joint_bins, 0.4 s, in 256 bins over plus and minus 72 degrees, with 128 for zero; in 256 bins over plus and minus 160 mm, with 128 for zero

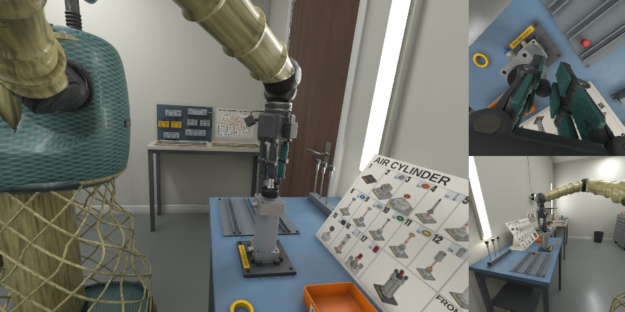R joints 132 60 42 115 104 74 -80, 651 -366 220, 0 0 -100, 83 56 0, 20. Torso joints 712. Base. Camera 471 -862 376, 16 96 -22, 99 -15 6

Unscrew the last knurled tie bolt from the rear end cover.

128 128 128 128 128 127 132 79 128 128 128 128
